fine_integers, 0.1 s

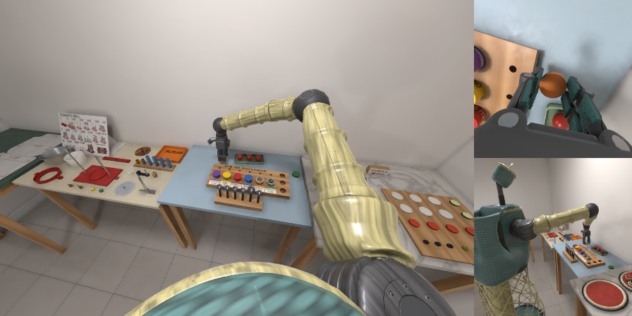R 885 -273 64, 1 -1 -100, 82 -57 1, 45. Base. Head -24 41. Camera 127 -35 741, 69 -31 -66, -41 -91 0
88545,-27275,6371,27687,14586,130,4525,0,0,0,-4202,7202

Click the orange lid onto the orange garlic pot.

84139,-29397,8225,27738,14598,53,3373,-1,0,0,-4192,7198
